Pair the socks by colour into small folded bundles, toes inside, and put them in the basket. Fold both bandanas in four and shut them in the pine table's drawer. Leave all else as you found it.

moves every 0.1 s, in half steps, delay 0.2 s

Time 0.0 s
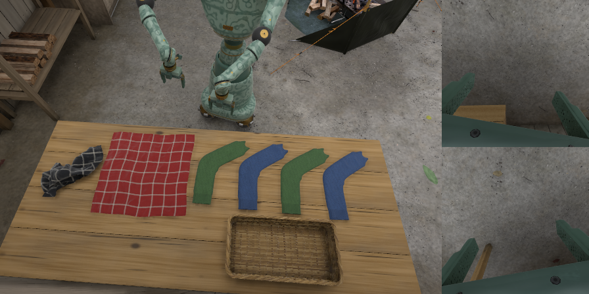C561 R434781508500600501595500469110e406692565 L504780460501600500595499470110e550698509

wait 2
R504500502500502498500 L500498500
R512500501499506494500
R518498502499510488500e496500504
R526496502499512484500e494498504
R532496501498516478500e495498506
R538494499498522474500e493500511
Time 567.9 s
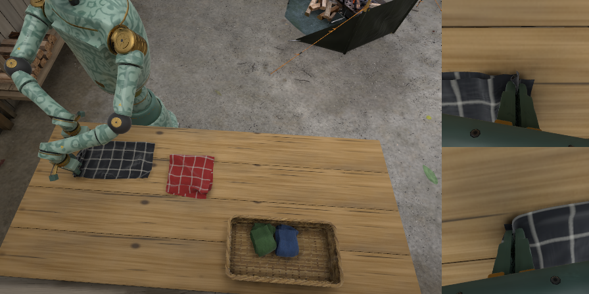C561 R336776404500600500600500503003e287696451 L334778366500600500404500528003e400713394

R506472501 L510464500500486500500
R508464501 L514460499502484499500
R508458501 L514458499502484499500
R510452500 L517452499500484500500
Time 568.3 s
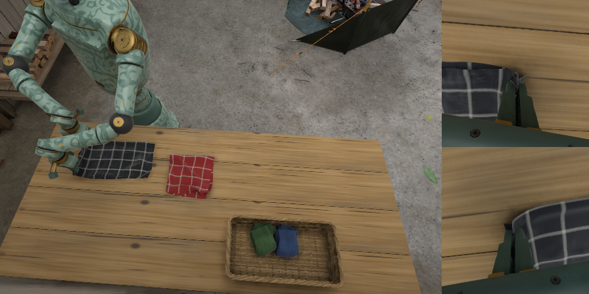C561 R337771404500600500600500503003e287693450 L336771365500600500402500519003e403710392

R510452500 L516454500500486500500
R508468501 L510470500500492500500
L503490500
L502498499
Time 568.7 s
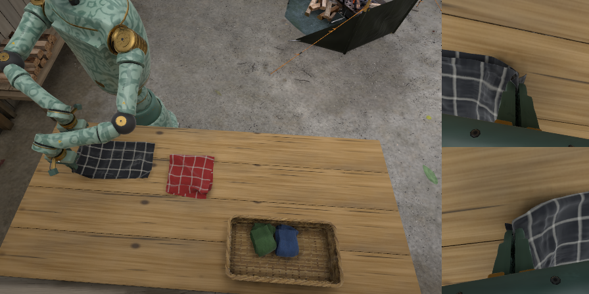C561 R339761403500600500600500503003e286687449 L339762365500600500400500509003e407706389

hold
R501498502
hold
R497480500497496500500 L502480499498496501500
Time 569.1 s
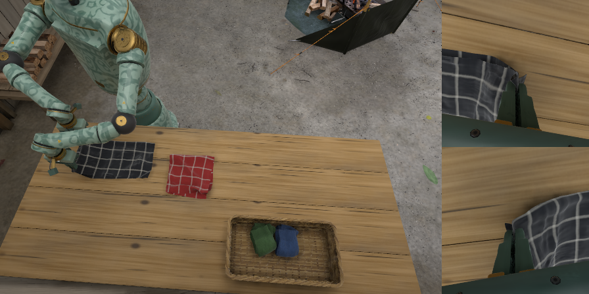C561 R339761403500600500600500503003e286686449 L339761365500600500400500508003e408705389

R492454496496492501500 L503452497497490503500
R488434494495490504500 L505434496495488504500
R488432494495488504500 L506434495495488504500
R487436493495488504500 L505436493495488504500
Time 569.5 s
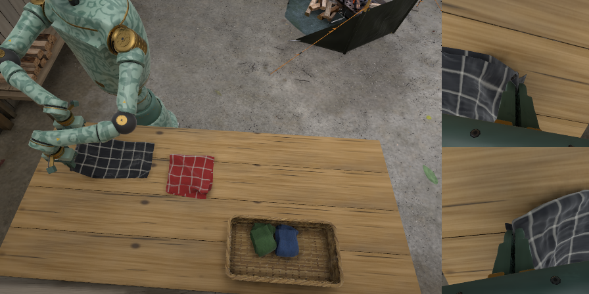C561 R338753403499600497600501507003e284681449 L340753364498600498400499503003e410701387

R485440491497488503500 L503438495497488503500
R485440491498488504500 L502440496497488503500
R482440491497488505500 L501442494495486504500
R481442490493486508500 L501444494495484507500
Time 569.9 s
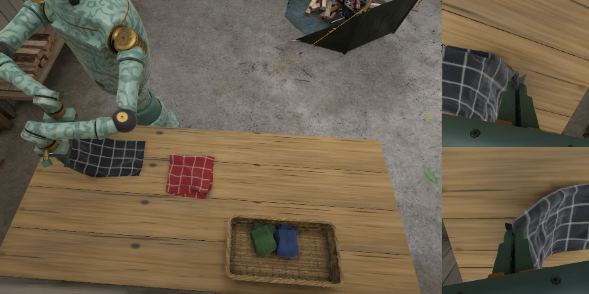C561 R335742401497600495599504515003e282675449 L341742363497600495400496495003e412696385

R477446488492482509500 L499446493492482509500
R476448486490480510500 L495446494490482510500
R472448484489480512500 L494446492489480512500
R469448484490480513500 L494448492490480513500
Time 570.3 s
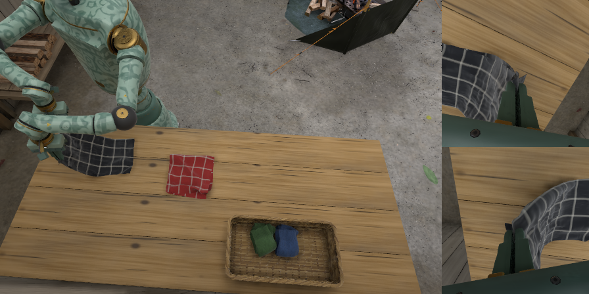C561 R330728398492599488596511527003e279666450 L340729361492599488402489482003e414688383

R468450482490480513500 L497450493490480513500
R468452480490480513500 L497452493492480512500
R465452479490480513500 L494452492492480512500
R464452478490480513500 L492454491489480512500
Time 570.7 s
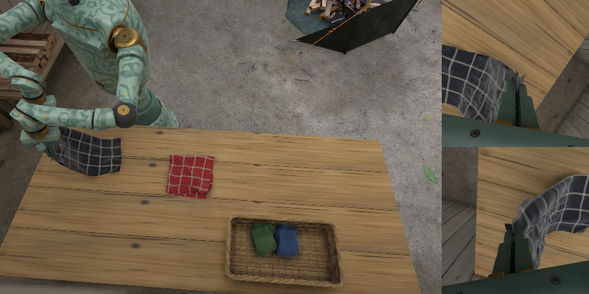C561 R323718394485597479589522540003e276660452 L339718359485597479407479469003e416683383

R465454476490480513500 L492454491489480512500
R468456477489480512500 L495456491490480513500
R468456477489480512500 L495456491490480513500
R470458478490482513500 L494458492492482512500
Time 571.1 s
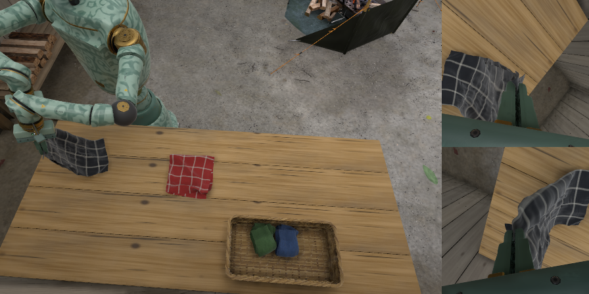C561 R316708389481593470580533550003e273656455 L338709357480593469415468458003e417679382

R471458477491484515500 L492458491490484513500
R470458476493486516500 L491460489491486515500
R470460476493486516500 L490460490493486516500
R471460474493486516500 L490458490493486516500
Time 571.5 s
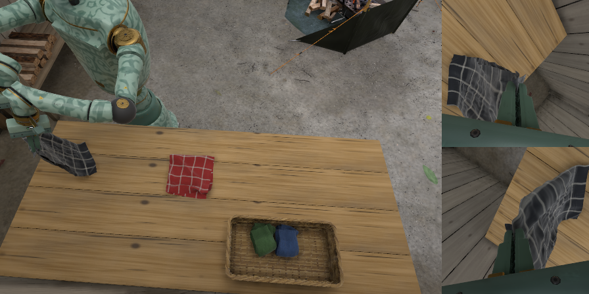C561 R310700384476589461569544557003e272654456 L336701355476589461424457450003e417676382

R471462474493486516500 L488460492493486516500
R471460474493486516500 L487460490493486516500
R471462474491486515500 L487462490493486513500
R472464471491486515500 L487464490493486513500
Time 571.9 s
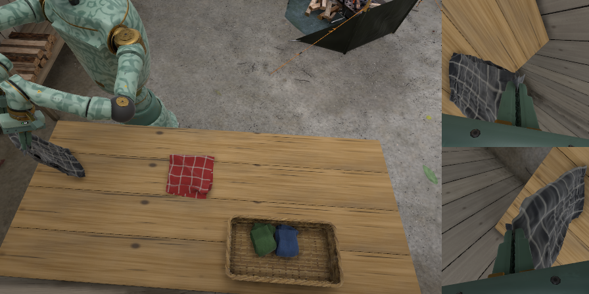C561 R304692378470584454558554561003e271652457 L333692353470583454435447446003e417674382

R472466471493486516500 L486466489493486516500
R473464470493486516500 L486466489493486516500
R475466472491486515500 L486466489491486515500
R481476480493490511500 L489476493493490511500
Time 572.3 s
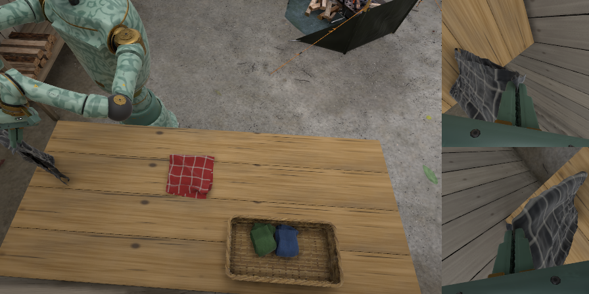C561 R298685372467578447545563564003e271652457 L330685350466578447447437442003e415672382

hold
hold
R501500502498500501500 L503498500
L501498502
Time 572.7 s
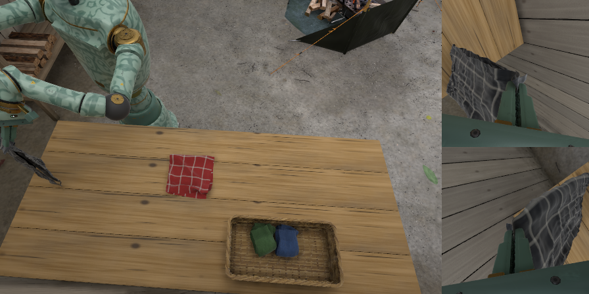C561 R295682369466575443539567564003e271652457 L329682349465574443453433442003e414671382

hold
hold
R501498502
hold
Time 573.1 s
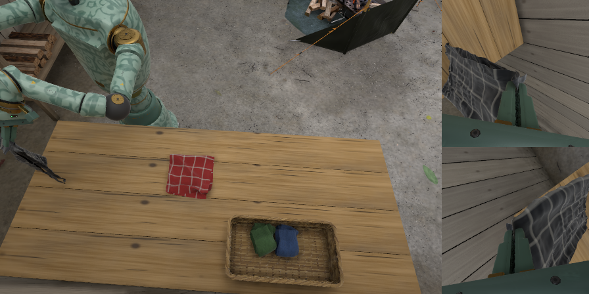C561 R295682369465574443539567563003e270652457 L329682349465574443453434442003e414671382

B500500507
B500500520
B499501535
B498501548
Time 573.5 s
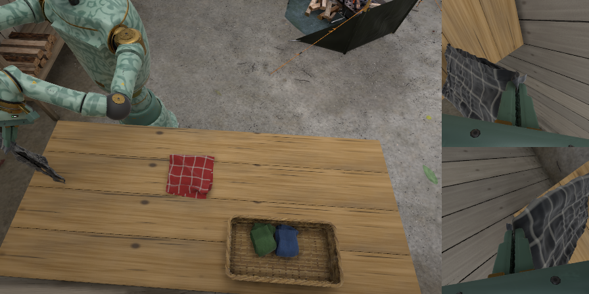C561 R298682367467574442537567564003e272652455 L332682348467574442454434441003e417671383

B498501560
B499501569
B499501574
B498501575
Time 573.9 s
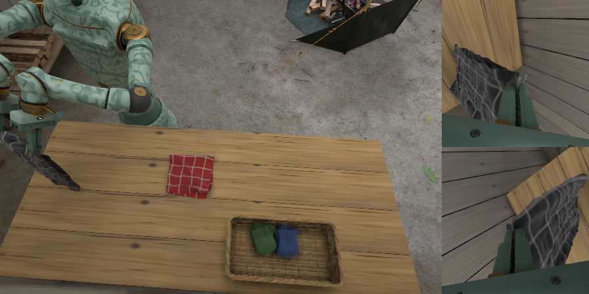C561 R323682358477574437526567569003e282652440 L360682345477574437465433434003e437671393

B498501573
B498501567
L499498503500498500500 B498501558
B499501547
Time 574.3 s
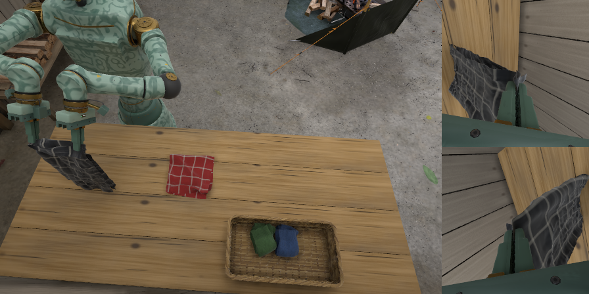C561 R356682352490574434511567573003e298652424 L395682347490574434479433428003e460671410

B500501533
B500500517
hold
hold
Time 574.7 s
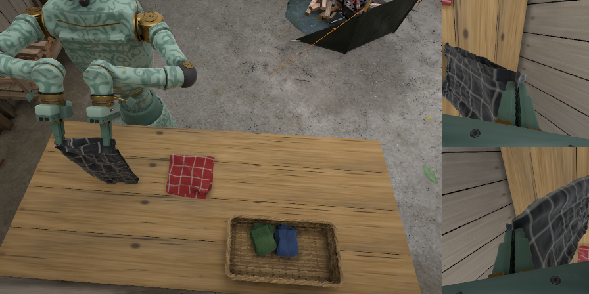C561 R372682352497574433503567574003e307652417 L411682350497574433487434426003e469671419

hold
hold
hold
hold
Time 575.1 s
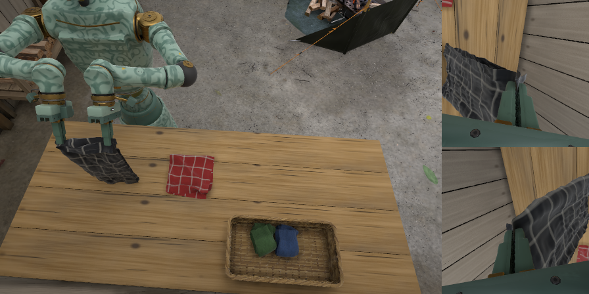C561 R371682352498574433503567574003e307652417 L411682350498574433487434426003e469671420

hold
R493500475498500500500 L495500474498500500500
R489500451 L491500449
R487504441496500501500 L489504439496500501500
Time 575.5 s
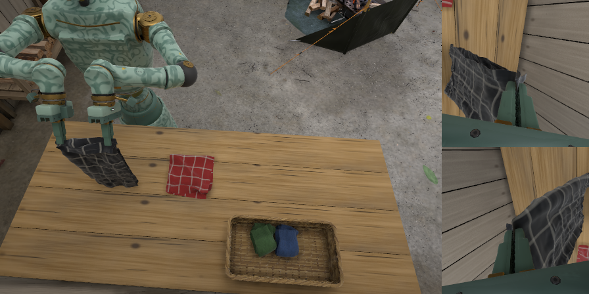C561 R372682351497574433503567574003e307652417 L411682350498574433487433426003e469671420

R489504449 L488504447
R491504461494500501500 L491504459494502501500
R493504471 L492504469
R494506479496500501500 L496506476494500499500
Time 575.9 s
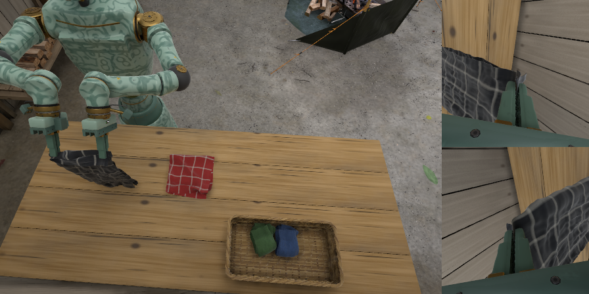C561 R369683340497573432503568573003e311656416 L408683338497573432487432428003e463672417

R494508487496502501500 L496508487
R496510501 L498512500500500500500
R498512511502500500500 L500514510
R498516521504500499500 L500516520504500499500
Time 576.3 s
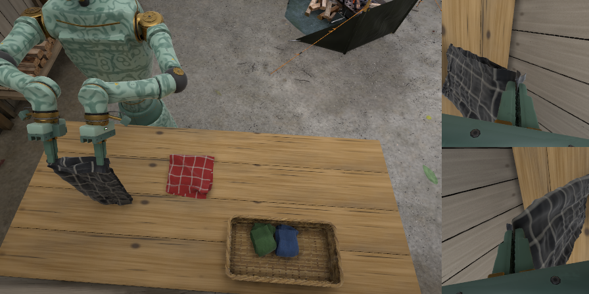C561 R368684336496571430504570571003e312657416 L407685334497571430487430430003e460674415

R497520529506500499500 L499518529504500499500
R498522535506500501500 L498522535504500499500
R499522537506500501500 L497524539504500501500
R499522539 L499522539506500501500
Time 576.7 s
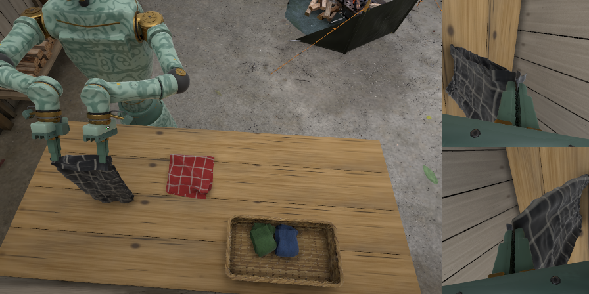C561 R367689341497573432504568573003e308659415 L407690339497573432487432428003e463676417

R499522539506500499500 L499520539506500499500
R499522539508500501500 L499520539508500499500
R499520539508500501500 L501520538508500499500
R501518540508500501500 L503518538508500501500
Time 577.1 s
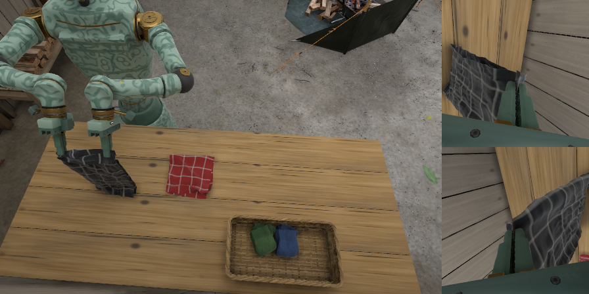C561 R367693348497576435504566575003e305660415 L407694346497575434487435426003e466677418

R502518542508500501500 L503518540508500501500
R504516542510500500500 L502518542510500498500
R502518542510500498500 L502520544510500498500
R502520544508500499500 L502520546510500500500
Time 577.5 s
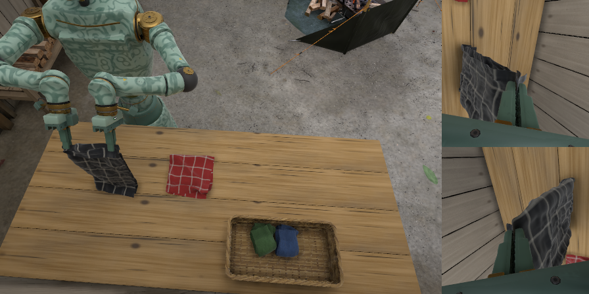C561 R368698358497580440504560580003e302660416 L407698356497580440486440421003e470678420

R502522546508500501500 L502522546510500500500
R503526548512500500500 L503526548512500500500
R503530550516500499500 L503532550514500499500
R503536552516500499500 L503536552516500499500
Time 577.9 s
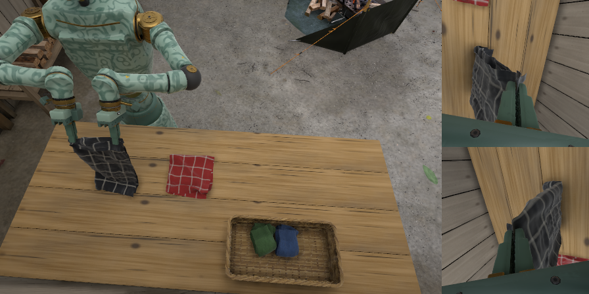C561 R368703367497583445504555583003e300660416 L408703365497584445486446417003e473678423

R504540554516500499500 L502540555516500499500
R502544557516500499500 L504542554516500499500
R502546557516500499500 L504544556516500499500
R502546557516500501500 L502546557516500497500
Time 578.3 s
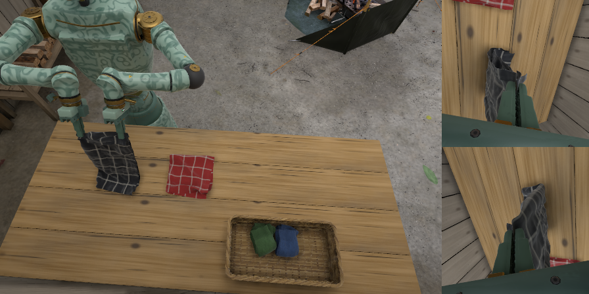C561 R369710377498588453505547588003e299661416 L408710375497589454486454412003e475678424

R504544556516500501500 L502546555516500497500
R504542554516500499500 L503544552516500499500
R503540552516500499500 L503540552516500501500
R501540551516500499500 L503538550516500499500
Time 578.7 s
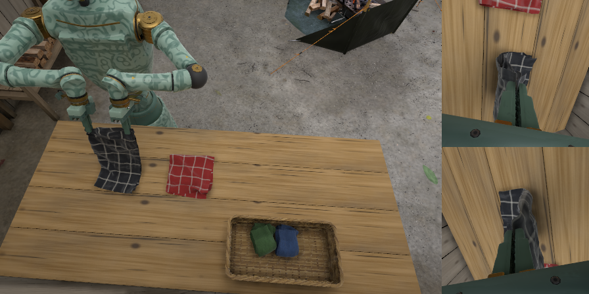C561 R369719388498593464505536593003e299663416 L409720386498593464486464408003e478680426

R503538548516500499500 L503536548516500499500
R502536546516500499500 L500536547516500499500
R502534546516500499500 L502536546516500499500
R502532544516500499500 L502534544516500499500
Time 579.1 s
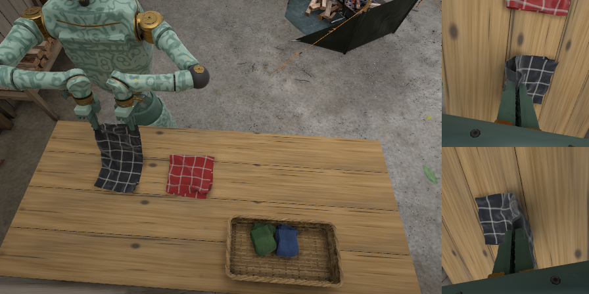C561 R370729400499597476505524597003e299668415 L409729398499597476486476404003e480683429

R502534546518498499500 L502534544518500499500
R502532544516498499500 L502532544518500499500e501520506
R502532542516500499500 L502532542516500499500
R502532542516500499500 L502532542516500499500
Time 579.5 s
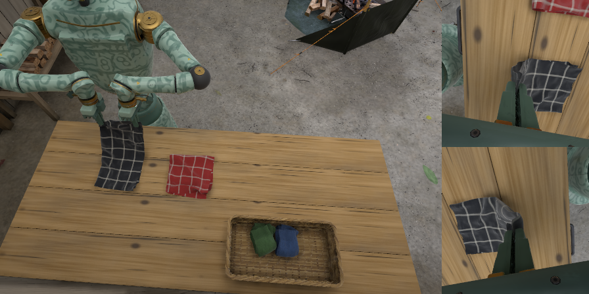C561 R370735408499599486505514599003e299671415 L410736406499599486486486402003e481685429

R502532542516500499500 L501530540516500499500
R501530540516500499500 L503528540516500499500
R502526536516500499500 L503528538516500499500
R502516524 L500516524
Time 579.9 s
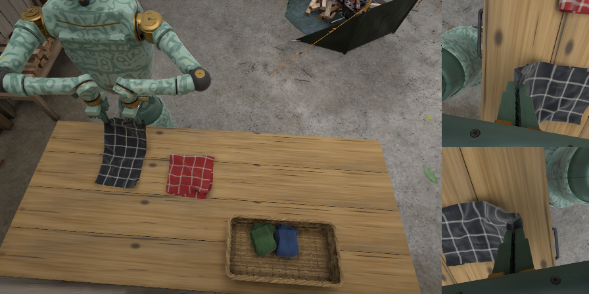C561 R371743418500600499505501600003e299677415 L410743416500600499486499401003e481690431

R500506510504500499500 L499506508504500499500
hold
hold
hold
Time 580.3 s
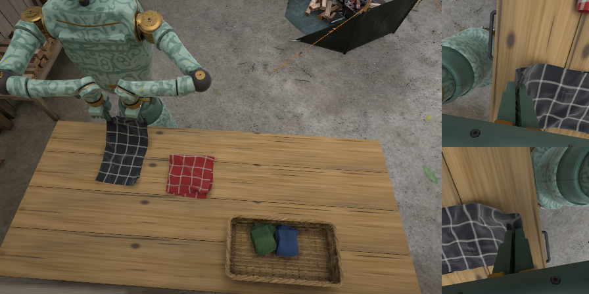C561 R371745421500600503505497600003e300679415 L410745419500600504486504401003e481691431

hold
R496498480 L496498480
R493500461500502500500 L493500461500502500500
R491502451 L491502449
R491502451500502500500 L491502449
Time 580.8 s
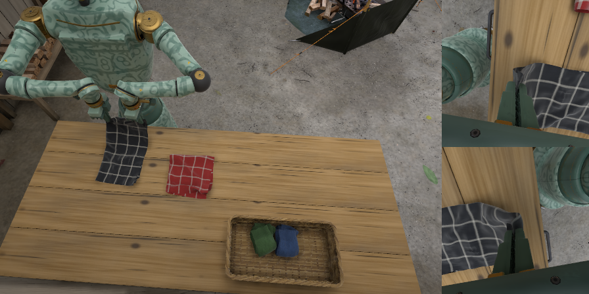C561 R370745417500600503505497600003e299680415 L410745415500600504485504401003e480691430

R491502451 L493500448
R491504451500502500500 L492502447498502500500
R490508447 L492506443498504500500
R490510447500502500500 L490510443
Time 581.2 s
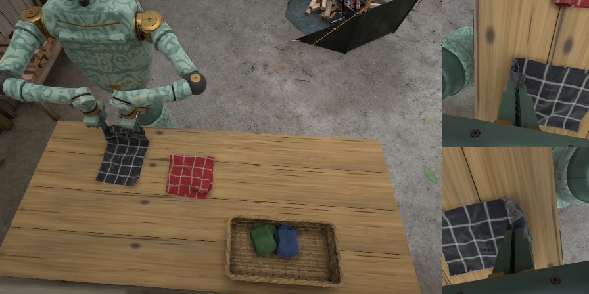C561 R369745407500600504506496600003e298680416 L408746405500600504484504401003e477691428

R490512447498504500500 L490512443500502500500
R490516447498504500500 L490516443500504500500
R490520447498504500500 L490518445
R491522451 L490522447498502500500
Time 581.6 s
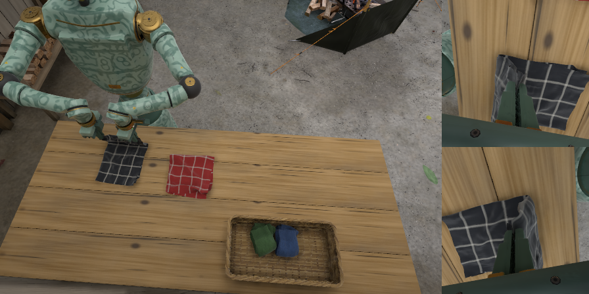C561 R367748396500600504509496600003e298682416 L406748393500600504482504402003e471693424

R492522457498502500500 L493524452498502500500
R493526461498502500500 L494526454
R495532460498504500500 L494530456496502501500
R495534462 L495536458496504501500
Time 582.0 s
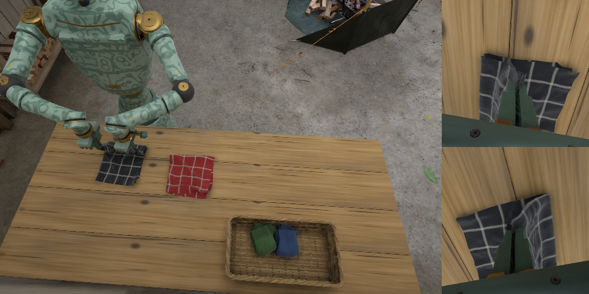C561 R365753386500600503510497599003e301686416 L405753382500600504480504402003e464696421

R494536467 L495538462
R494536469498502500500 L494536465498502500500
R495536472 L494534469498502500500
R496532476498502500500 L495532472
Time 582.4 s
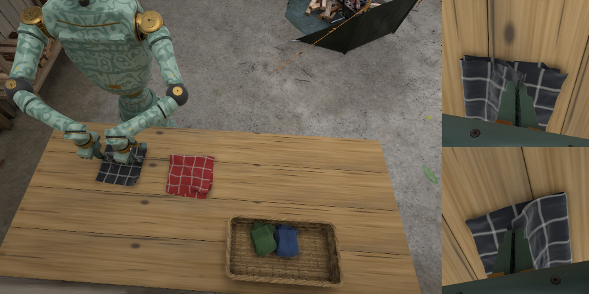C561 R364761377500600503512497599003e306692417 L403762372500600503478503403003e456701419

R496530480498502500500 L498530478496502501500
R497526482498502498500 L496528480
R495526485498502500500 L497526482
R496524487498502500500 L497524484
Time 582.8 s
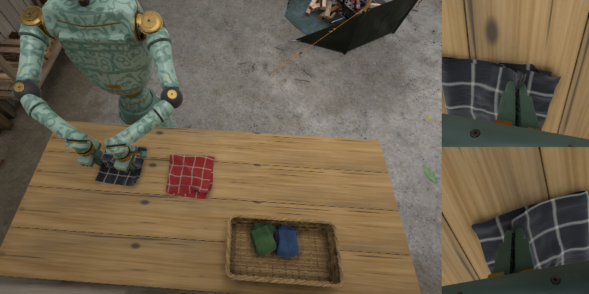C561 R363767373500600502513498599003e309695418 L403768367500600502477502403003e452703419

R498524488498502500500 L498524486498502498500
R498522490 L500522488
R497520492 L498520490498502500500
R497518494498500500500 L499518492
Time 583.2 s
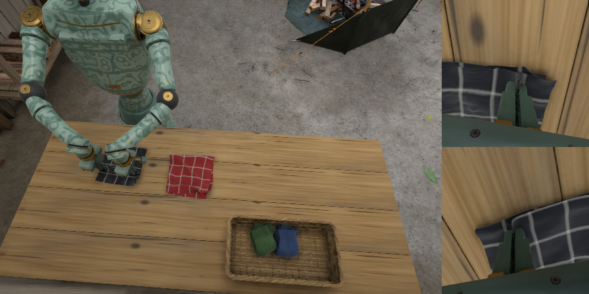C561 R363773370500600501515499599003e313698419 L402773364500600501476501403003e447705419

R500512498 L500510498498500500500
hold
hold
L500500500
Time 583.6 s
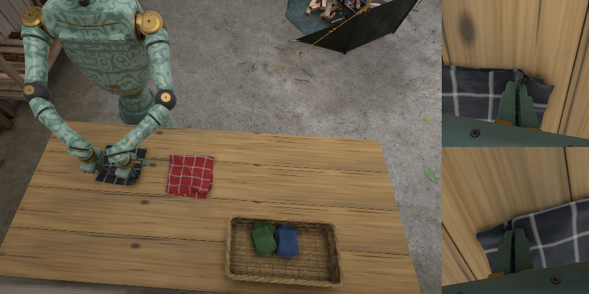C561 R362776369500600500515500599003e315700420 L402776363500600500475500403003e445707419

L500500500
hold
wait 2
R498504500 L500504500
R498508500 L500508500
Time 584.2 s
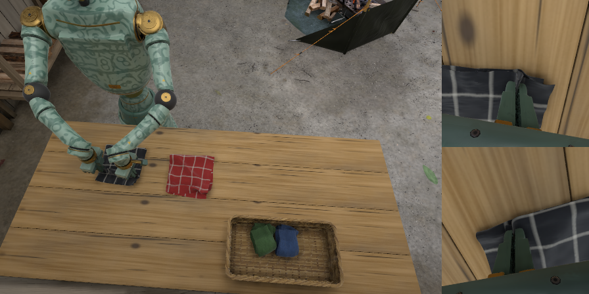C561 R362776369500600500515500599003e315700420 L402777363500600500475500403003e445707419

R500510502 L500510502
R500510502500502500510 L500508500500500500506
R498508500500502500507
R498504498500500500505 L500500498500500500510
